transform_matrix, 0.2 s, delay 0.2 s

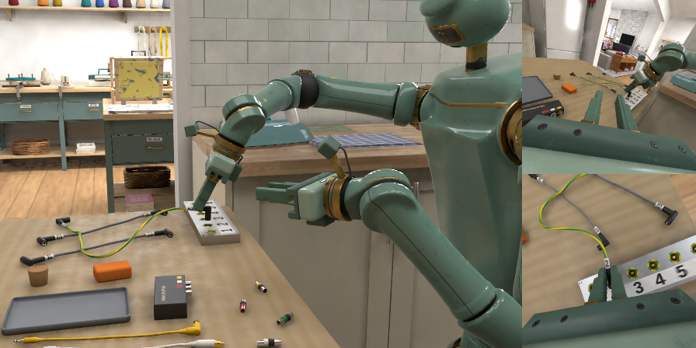R 684 -138 866, 45 -1 -89, -2 -100 0, 9. L 570 135 959, 73 -68 -8, -68 -73 6, 24. Camera 687 1070 1192, -11 -97 -21, -99 11 1
right matrix: 0.893 -0.021 0.449 0.684 -0.017 -1.000 -0.012 -0.138 0.449 0.003 -0.893 0.866; gripper: 0.009
left matrix: 0.103 -0.680 0.726 0.570 -0.010 -0.731 -0.683 0.135 0.995 0.063 -0.082 0.959; gripper: 0.024

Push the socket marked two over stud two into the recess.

right matrix: 0.889 -0.021 0.457 0.684 -0.017 -1.000 -0.014 -0.138 0.457 0.005 -0.890 0.864; gripper: 0.000
left matrix: 0.103 -0.680 0.726 0.570 -0.011 -0.730 -0.683 0.135 0.995 0.062 -0.082 0.959
